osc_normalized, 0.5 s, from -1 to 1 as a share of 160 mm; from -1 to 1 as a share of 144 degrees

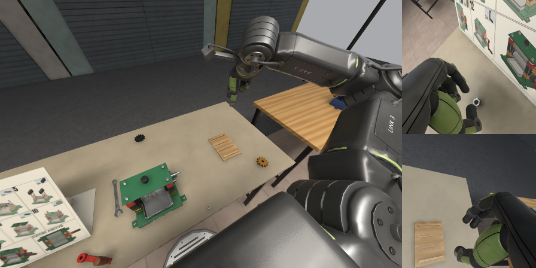R 414 -334 1156, 1 0 -100, 82 -57 1, 38, tips 15 21 124, 23 74 125, 6 73 125, -10 40 66, -21 39 59. L 281 506 828, 0 -1 -100, -24 -97 1, 10, tips 18 -29 106, 18 -65 108, 7 -43 74, -10 -40 65, -21 -39 59. Base. Head -28 47. Camera 91 -37 1423, 60 -32 -73, -47 -88 0

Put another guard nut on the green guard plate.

[0.000, 0.000, 0.000, 0.000, 0.000, 0.000, 0.21, 0.000, 0.000, 0.000, 0.000, 0.000, 0.000, 0.000, 0.000, 0.000, 0.000, 0.000, 0.000, 0.000, 0.000, 0.000, -0.013, 0.011, -0.093, 0.000, 0.000, -0.021, 0.73, 0.000, 0.000, 0.000, 0.000, 0.000, 0.000, 0.000, 0.000, 0.000, 0.000, 0.000, 0.000, 0.000, 0.000, 0.000, 0.000, 0.000, 0.000, 0.000, 0.000]
